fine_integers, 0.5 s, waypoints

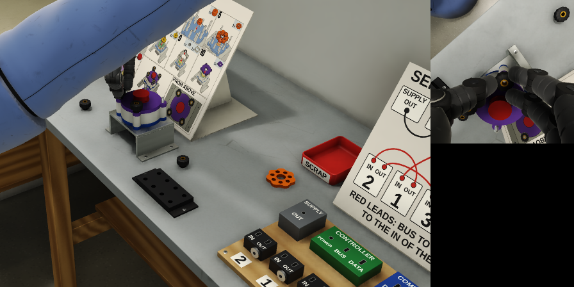R 589 10 131, 1 0 -100, 74 68 1, 11, tips 0 -17 177, 15 16 178, -15 15 178. Camera -159 -977 832, 60 57 -56, 71 -70 5
58853,970,13068,12595,28726,105,1081,0,-1749,17656,1517,1632,17823,-1517,1533,17775

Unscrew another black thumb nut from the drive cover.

58996,831,13068,-2151,31289,102,0,0,-1196,17447,1517,1228,17653,-1517,1383,17682
